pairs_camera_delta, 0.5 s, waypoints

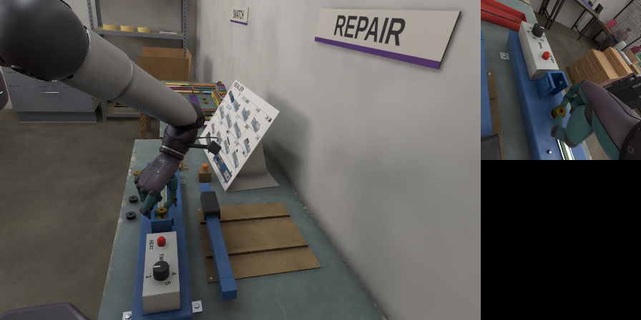R -188 126 677, -8 89 45, -53 34 -77, 10, tips 18 29 106, 18 64 108, 6 45 63, -10 42 56, -22 42 51. Base. Camera 511, 8 -89 -45

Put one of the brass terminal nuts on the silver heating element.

position x=+1 y=+2 z=+0 rotation rx=+0.0 ry=+0.0 rz=+0.1 grip=-10 thumb thumb_x=+0 thumb_y=+5 thumb_z=-2 index index_x=+1 index_y=-7 index_z=-3 middle middle_x=+0 middle_y=-1 middle_z=+0 ring ring_x=+0 ring_y=+0 ring_z=+0 little little_x=+1 little_y=-1 little_z=+1 | base forward=+0 left=+0 turn_left=+0.0
